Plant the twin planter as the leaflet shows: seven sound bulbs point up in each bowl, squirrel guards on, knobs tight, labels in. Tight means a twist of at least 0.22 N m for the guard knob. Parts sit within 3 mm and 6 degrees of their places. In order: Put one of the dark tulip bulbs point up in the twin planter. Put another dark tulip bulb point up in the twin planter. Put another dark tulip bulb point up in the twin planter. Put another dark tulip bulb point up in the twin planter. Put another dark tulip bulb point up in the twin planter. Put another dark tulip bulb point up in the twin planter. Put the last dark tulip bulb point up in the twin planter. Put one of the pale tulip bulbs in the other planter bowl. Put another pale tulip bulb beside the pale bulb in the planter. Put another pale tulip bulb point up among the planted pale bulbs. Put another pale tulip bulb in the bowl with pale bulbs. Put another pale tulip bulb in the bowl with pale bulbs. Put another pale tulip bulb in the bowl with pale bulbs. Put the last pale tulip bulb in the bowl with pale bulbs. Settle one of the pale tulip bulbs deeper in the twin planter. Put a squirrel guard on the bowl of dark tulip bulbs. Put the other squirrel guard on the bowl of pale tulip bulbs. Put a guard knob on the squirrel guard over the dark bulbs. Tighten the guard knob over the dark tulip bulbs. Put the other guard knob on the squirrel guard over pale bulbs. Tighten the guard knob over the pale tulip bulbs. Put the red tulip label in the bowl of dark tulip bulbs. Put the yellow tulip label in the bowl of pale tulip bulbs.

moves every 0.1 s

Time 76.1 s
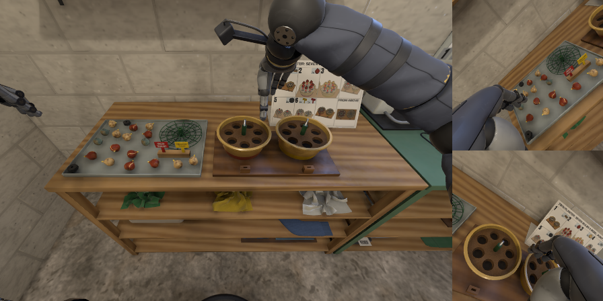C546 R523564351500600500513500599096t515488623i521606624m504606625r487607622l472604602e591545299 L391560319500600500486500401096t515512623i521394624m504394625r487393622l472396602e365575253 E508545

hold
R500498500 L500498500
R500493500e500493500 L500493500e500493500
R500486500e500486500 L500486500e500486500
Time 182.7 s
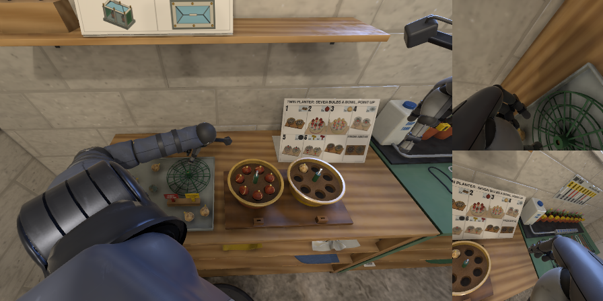C548 R591563315500600500568500573096t515488623i521606624m504606625r487607622l472604602e615544233 L458651373461589479532492406023t515480624i515427625m507457574r490460566l478461560e414598322 E543547

L442515504498487515500e489490497
L442515505497487515500e492492498
L443515507497486515500e496496499
L449515507497487513500
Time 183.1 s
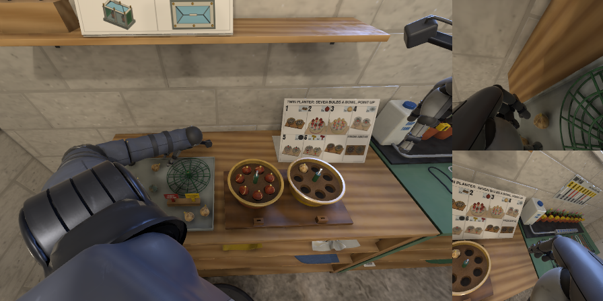C548 R591563315500600500568500573096t515488623i521606624m504606625r487607622l472604602e615544233 L432657375448578466552497414023t515480624i515427625m507457574r490460566l478461560e410595321 E543547

L456516507496488512500
L467516507496490510500
L478516506496491508500
L489510504498495505500
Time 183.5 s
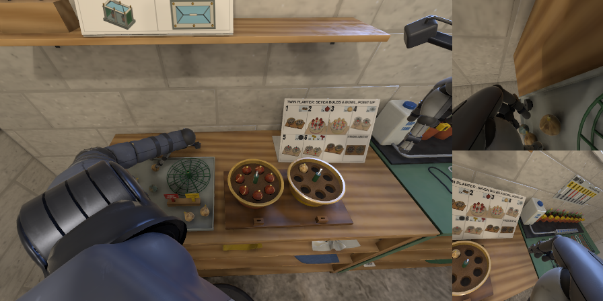C548 R591563314500600500568500573096t515488623i521606624m504606625r487607622l472604602e615544233 L419663377445569453564499423023t515480624i515427625m507457574r490460566l478461560e414599322 E543547

hold
hold
hold
L500500499
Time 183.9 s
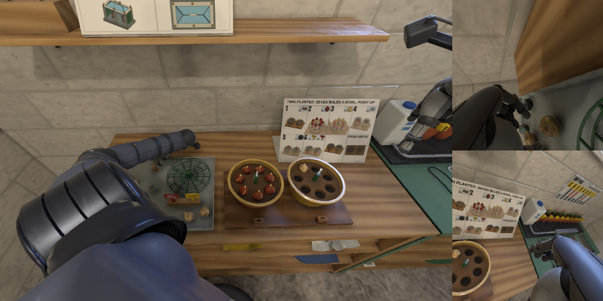C548 R591563315500600500568500573096t515488623i521606624m504606625r487607622l472604602e615544233 L419663377444568453564500423023t515480624i515427625m507457574r490460566l478461560e415599322 E543547

hold
L500505500t500505500i500495500
L500513499500502500500
L501518498
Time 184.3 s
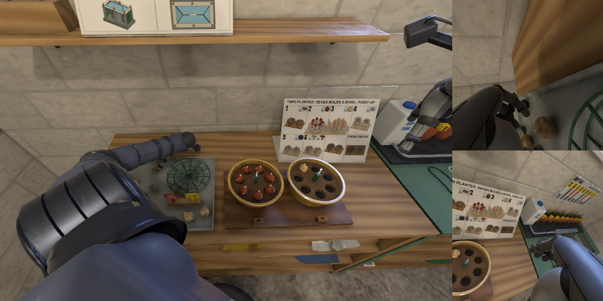C548 R591563315500600500568500573096t515488623i521606624m504606625r487607622l472604602e615544233 L419667376443568454563500422029t515484624i515422625m507457574r490460566l478461560e416601321 E543547

L500518499
L500513500
hold
L500501500
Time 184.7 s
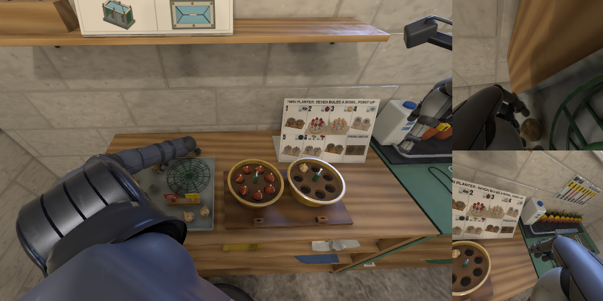C548 R591563315500600500568500573096t515488623i521606624m504606625r487607622l472604602e615544233 L419672376443568454563500422030t515484624i515422625m507457574r490460566l478461560e418604321 E543547

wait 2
Lt500494500i500504500
hold
Li500504500
Lt500496500i500504500
